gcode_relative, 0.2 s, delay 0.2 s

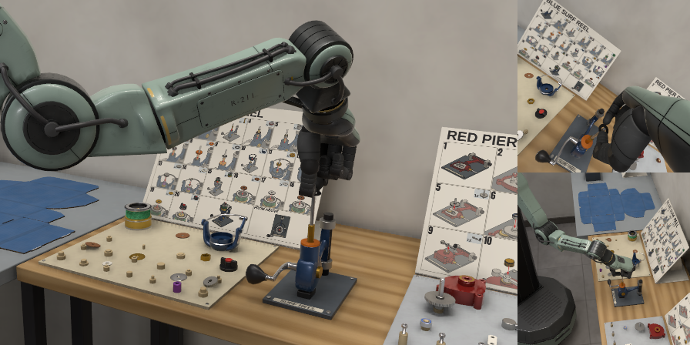R 701 157 179, -4 3 -100, 64 76 0, 7, tips 22 37 129, 24 74 130, 8 52 81, -13 50 72. Base. Camera 360 -660 440, 28 93 -25, 96 -28 5

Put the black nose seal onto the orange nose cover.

G91 G1 X0.0 Y0.0 Z-21.1 A0.0 B0.0 C0.0 S2.9
